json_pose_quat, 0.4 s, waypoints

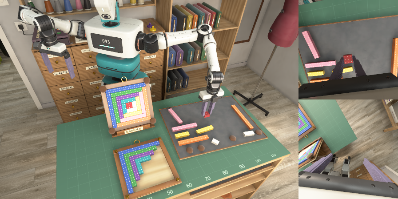R 424 -117 343, 0 0 -100, 0 -100 0, 128. L 162 642 72, 1 0 -100, -62 79 0, 35. Base. Camera 1060 620 939, -69 -27 -68, -36 93 0
{"right": {"position": [0.424, -0.117, 0.343], "rotation": [0.001, -1.000, 0.001, -0.001], "gripper": 0.128}, "left": {"position": [0.162, 0.642, 0.072], "rotation": [0.005, -0.327, 0.945, 0.000], "gripper": 0.035}, "base": [0.000, 0.000, 0.000]}

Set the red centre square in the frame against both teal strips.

{"left": {"position": [0.317, 0.601, 0.080], "rotation": [-0.001, -0.422, 0.906, -0.001], "gripper": 0.000}}
